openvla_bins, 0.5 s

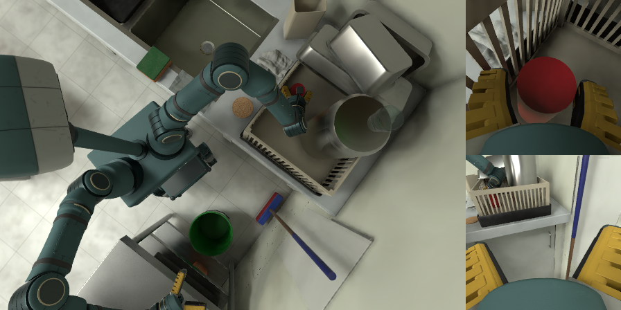R -123 442 820, 82 -56 10, 57 80 -17, 87. L 255 -252 988, 19 -76 62, 97 23 -2, 66. Camera 1094, 0 -6 -100

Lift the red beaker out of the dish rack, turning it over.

128 128 128 128 128 128 254 129 125 131 128 128 128 144
